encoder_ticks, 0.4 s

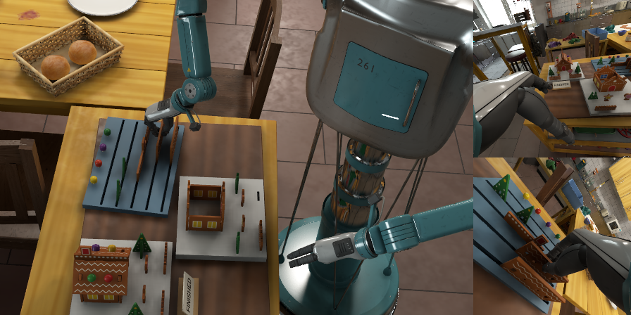R joints 38 75 -94 102 20 -67 128, 255 -527 87, -15 -7 -99, 41 -91 0, 3, tips 15 37 126, 21 55 127, 4 55 126. L joints 61 31 -77 78 94 -41 3, 499 45 242, -30 -40 -87, -79 61 -1, 96, tips 15 12 123, 21 -106 124, 4 -106 125. Torso joints 442. Base. Camera 1497 279 1624, -61 -28 -74, -49 87 8
2479,2904,976,3212,2274,1281,3509,3,15,37,126,21,55,127,4,55,126,2747,2403,1176,2932,3114,1578,2078,96,15,12,123,21,-106,124,4,-106,125,442,0,0,2048

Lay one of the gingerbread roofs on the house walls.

2489,2933,987,3255,2285,1261,3495,0,16,52,120,20,48,123,4,52,124,2747,2404,1176,2933,3114,1578,2078,96,15,12,123,21,-106,124,4,-106,125,442,0,0,2048
